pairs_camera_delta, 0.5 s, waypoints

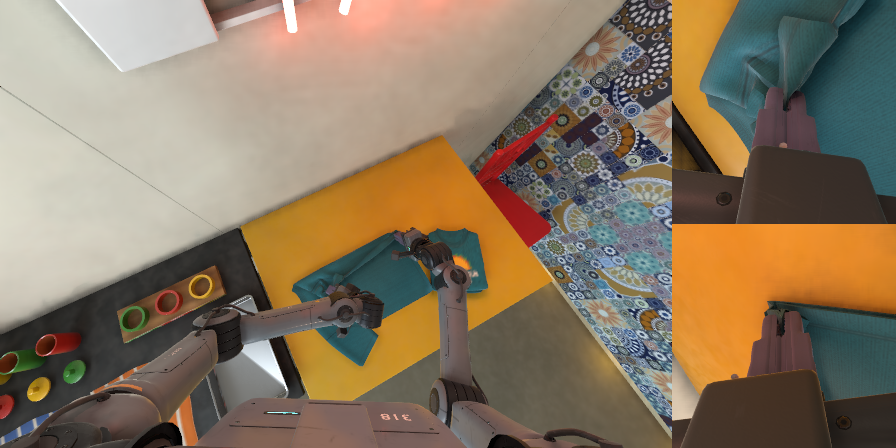R 230 45 904, -26 -23 94, 37 87 31, 4. L -14 225 833, -49 -2 87, 70 58 41, 4. Base. Camera 1697, 0 -31 -95

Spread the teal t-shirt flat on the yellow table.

R: position x=+0 y=+0 z=+0 rotation rx=-0.7 ry=+0.2 rz=+0.0 grip=-1 | L: position x=-9 y=-5 z=+6 rotation rx=+0.1 ry=-0.1 rz=-0.1 grip=-1 | base forward=-1 left=+0 turn_left=+0.0
